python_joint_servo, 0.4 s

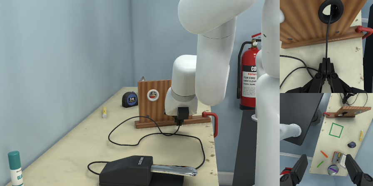R joints 35 -48 -16 122 -1 96 -95, 302 -271 374, 7 23 -97, 88 44 17, 89. L joints 95 -33 -65 170 26 -7 -72, 353 90 52, 23 -61 -76, -94 -34 -1, 3. Camera 121 1081 373, 34 -91 -22, -94 -34 -4
right.servo_j([0.609, -0.842, -0.287, 2.123, -0.024, 1.680, -1.656])
right.gripper.move(0.089)
left.servo_j([1.658, -0.584, -1.139, 2.970, 0.454, -0.131, -1.255])
left.gripper.move(0.003)

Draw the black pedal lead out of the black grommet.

left.servo_j([1.392, -0.583, -1.020, 3.029, 0.397, 0.016, -1.305])
left.gripper.move(0.000)
